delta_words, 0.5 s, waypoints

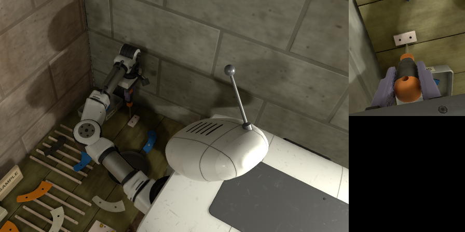R -92 1072 1023, 0 100 0, -44 0 -90, 31. Base. Camera 1237, 7 76 65, 100 -9 0

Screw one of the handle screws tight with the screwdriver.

R right 8 up 37 near 8 ccw 6 tipleft 1 close 10 B500500500
